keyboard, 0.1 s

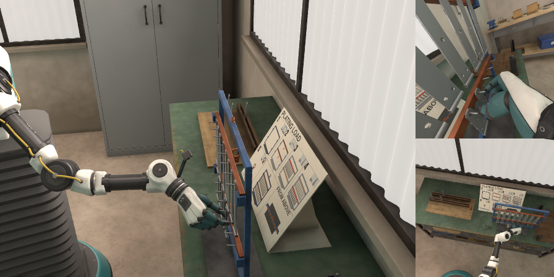R 23 775 912, 83 56 7, 9 -1 -100, 10, tips 16 28 125, 15 63 126, 7 43 68, -10 41 60, -21 41 54. Base. Camera 1681, -2 49 87, 100 3 0

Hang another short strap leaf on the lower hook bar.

> x10
